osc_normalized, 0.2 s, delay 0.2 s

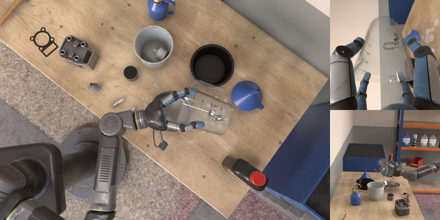R 183 -616 1019, 9 -100 2, 76 5 -65, 118, tips 0 -72 149, 67 -3 150, 1 62 150, -67 -3 149. Camera 106 -518 1807, 10 -1 -99, -13 -99 0

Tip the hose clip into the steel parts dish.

[0.008, -0.006, -0.006, 0.195, 0.463, 0.105, -0.37, 0.000, 0.000, 0.000, -0.006, 0.000, 0.000, 0.000, 0.000, 0.000, 0.000, 0.000, 0.000]
